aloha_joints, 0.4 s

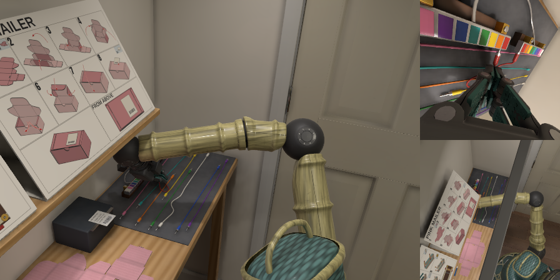R joints 149 23 49 97 -72 -101 23, 716 -193 37, 19 -62 -77, 36 -68 64, 1. Torso joints 98. Base. Camera -118 454 763, 60 -64 -48, -70 -71 6
[2.603, 0.393, 0.859, 1.691, -1.252, -1.769, 0.404, 0.01, 0.098, 0.000, 0.000, 0.000]

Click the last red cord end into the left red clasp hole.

[2.590, 0.375, 0.857, 1.664, -1.256, -1.760, 0.394, 0.00, 0.098, 0.000, 0.000, -0.001]
